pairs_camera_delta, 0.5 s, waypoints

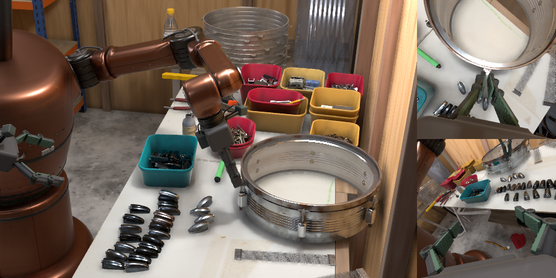R -394 62 1563, 77 23 60, 35 63 -69, 138. L 70 101 1549, 33 80 51, 22 46 -86, 7. Camera 941, 0 -88 -47

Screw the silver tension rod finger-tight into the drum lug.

R: position x=+0 y=+0 z=+0 rotation rx=-0.1 ry=+0.0 rz=+0.1 | L: position x=+2 y=-4 z=+7 rotation rx=+0.6 ry=+29.8 rz=+16.0 grip=+3
